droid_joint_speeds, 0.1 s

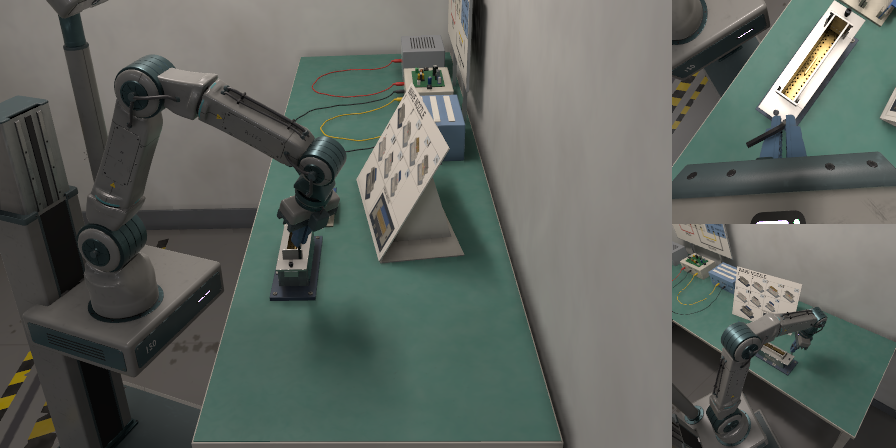R joints -6 18 2 97 14 86 -150, 459 103 141, -38 20 -90, 45 89 0, 5. Torso joints 362. Base. Camera 1124 -1031 909, -40 78 -49, 90 43 -5

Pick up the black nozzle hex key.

[0.10, -0.23, -0.09, 0.43, 0.21, -0.25, 0.25, 1.00, 0.000, 0.000, 0.000, 0.00]
